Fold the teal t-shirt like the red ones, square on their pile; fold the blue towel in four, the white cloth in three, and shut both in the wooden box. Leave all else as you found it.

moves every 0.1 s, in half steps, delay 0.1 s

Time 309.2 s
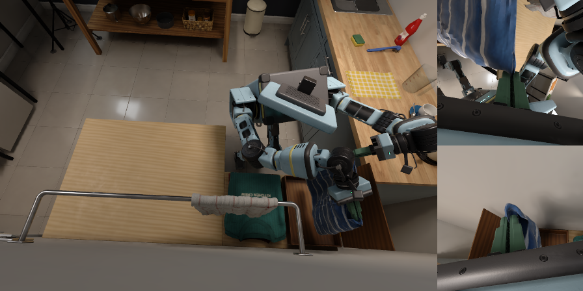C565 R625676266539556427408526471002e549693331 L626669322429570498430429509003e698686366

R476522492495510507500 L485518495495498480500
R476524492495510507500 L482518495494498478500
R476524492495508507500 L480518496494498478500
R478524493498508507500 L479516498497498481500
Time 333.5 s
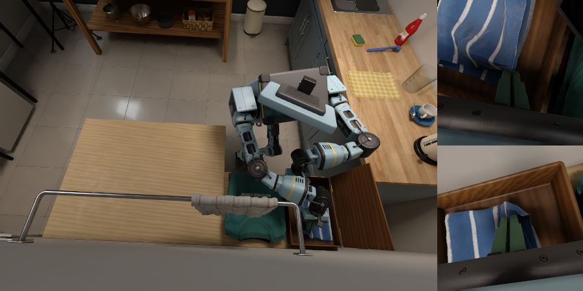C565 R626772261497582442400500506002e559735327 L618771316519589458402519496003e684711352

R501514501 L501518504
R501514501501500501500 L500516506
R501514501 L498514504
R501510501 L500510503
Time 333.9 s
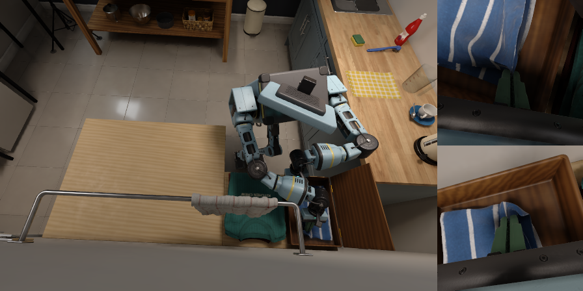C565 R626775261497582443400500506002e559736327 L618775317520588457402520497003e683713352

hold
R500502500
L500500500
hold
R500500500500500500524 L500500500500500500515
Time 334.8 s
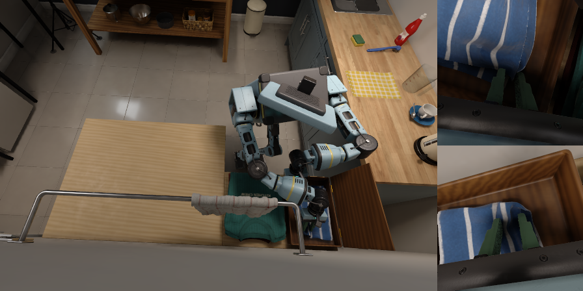C565 R626776261497582443400500505026e560737327 L618776317520588458402520497018e683714352

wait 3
R497506500
R496510498499500499511
R493510498
R490502501500500500514
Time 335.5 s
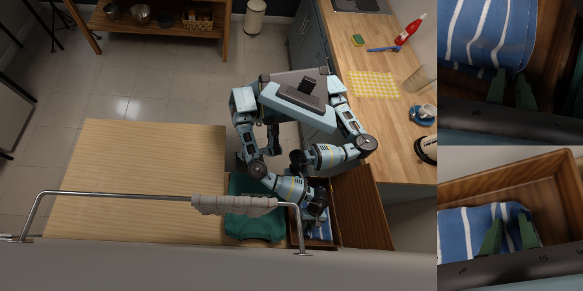C565 R626777261497582443400500506026e559738327 L618776317520588457402520497018e683714352

R487500501
R489500499500500500509
R490502498
R490500498
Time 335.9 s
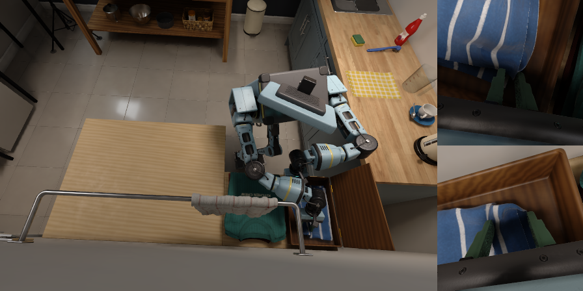C565 R623778261497582443400500505056e556739327 L618776317520588457402520497018e683714352

hold
R497500500
hold
hold
R499486501 L497484500
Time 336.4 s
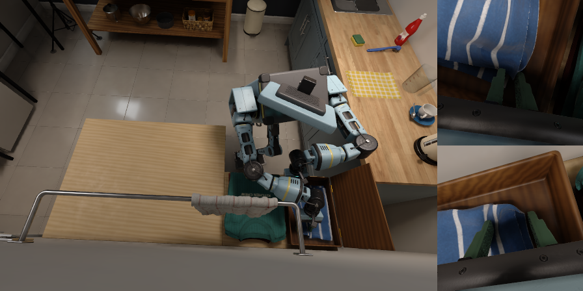C565 R622778261497582443400500505056e555739327 L618776317520588457402520497018e683714352

R500470503 L494466500
R500458503 L493452501501500501500
R501454504e502470496 L496448501503500503510e502468509
R500450506501498499500 L501444501504500504500
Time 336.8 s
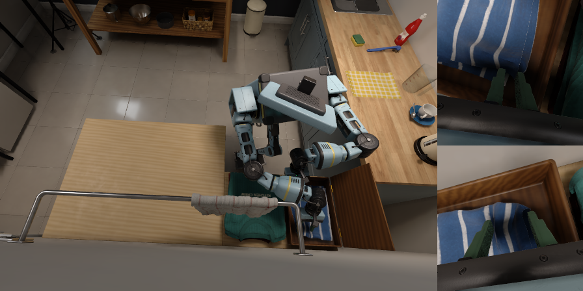C565 R622772261497582442400500505056e555736326 L617770317519589458402520497018e683711352

R498446507499496496504 L504440502508502506520
R494446508497494494500 L508438500512502508500
R491442508496494490503 L514436498512502508510
R484442509498492489500 L521436497512502508500
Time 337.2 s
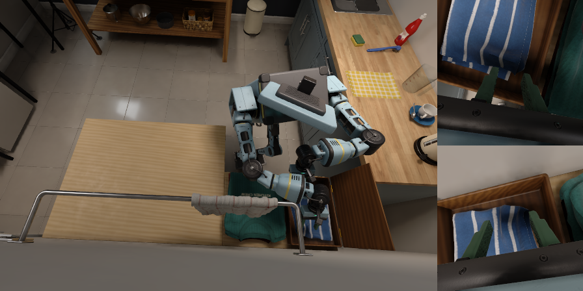C565 R621761263501581442400503503060e552731325 L618757318515592463401516499038e686705354

R478444512498492489503 L526436496512504508509
R474448513496492490500 L531438496511502506500e529476517
R472452514496492490500 L536444495510502508508e529478517
R472454514498494491500 L536448495510502508500
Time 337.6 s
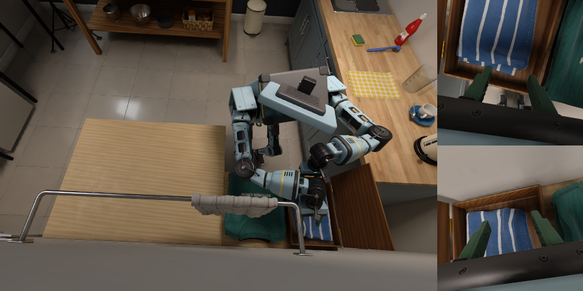C565 R617749265511579440401511497066e543729325 L623743317509595471401510502057e692701357

R472460514498494491504e457484501 L537454493510502505505
R474466513499494493500e459486502 L536460495508502506500
R475474512497496494500e467496503 L531468496507502505500
R487484506 L519480497
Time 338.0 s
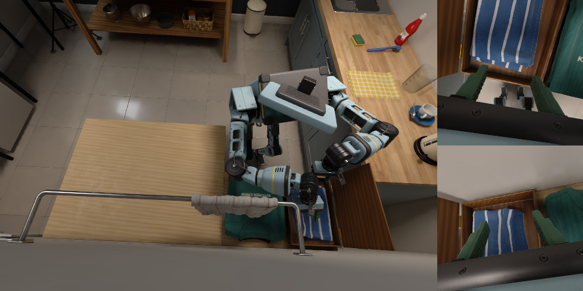C565 R611740268519577440402518492070e533726325 L631733316504597477400505504070e697698360

hold
hold
L500502500
B499500499
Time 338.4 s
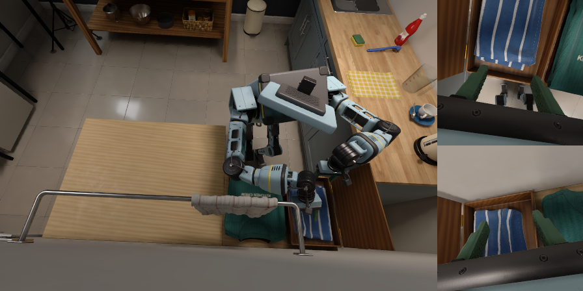C565 R609738269521576439402519491070e531726325 L633731315503598479400504505070e699698361

R500498500 B490499495
L500500500 B475497488
B461496481
B453496477
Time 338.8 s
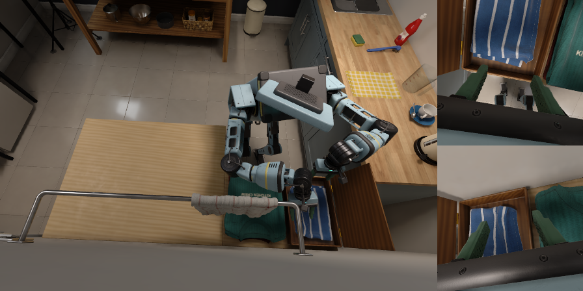C565 R604739274519577439402519493070e528726330 L629731320502598479400504507070e696698364

B455496478
B466497484
B484498492
B497498491
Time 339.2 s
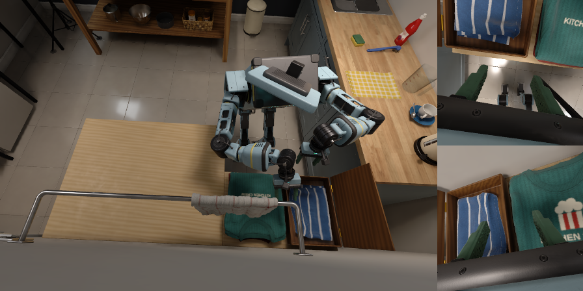C565 R589737293516576437402519499070e516726353 L617730337501598478401504513070e686698376

B500497478
R499504496 B498495460
B495493446
B493492439
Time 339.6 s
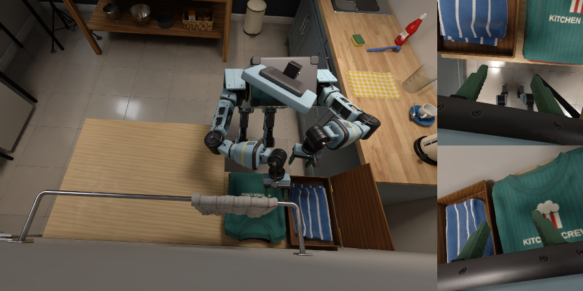C565 R578739292511577437402519505070e508726359 L608731334499598479402504519070e679698371

B493492438
B494493444
B495495458
B497497476
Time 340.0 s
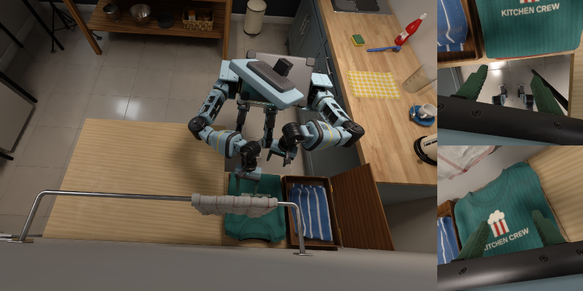C565 R541738301499576436405519524070e488726378 L579731337496598479407504538070e658698360

hold
hold
hold
hold
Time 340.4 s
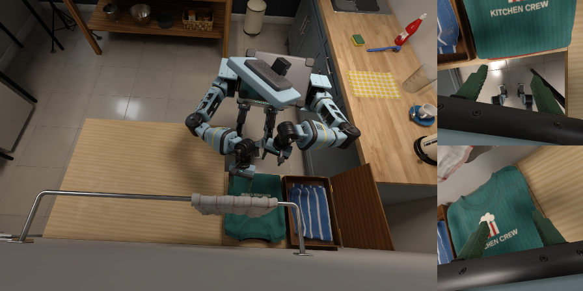C565 R537738303497576436405519526070e483726384 L575731338495598479408504540070e653698358

hold
hold
hold
R493498501498500504500 L501498499496502496500
R486496502495502507497 L502496496491506490497
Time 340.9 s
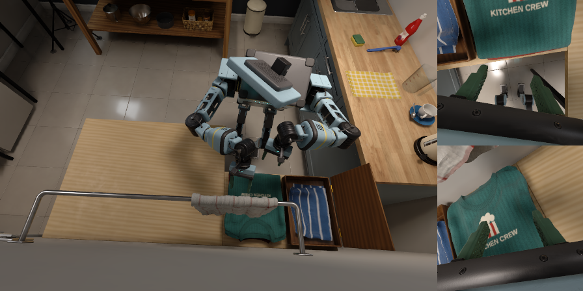C565 R537738303497576436405519526070e483726383 L575731338495598479408504540070e653698358

R480494505492502510500 L502496496486508488500
R480494505494502511500 L503498494486508488500
R480494505494502511500 L503496494487510485500
R478494506492500512497 L503494492485510484497
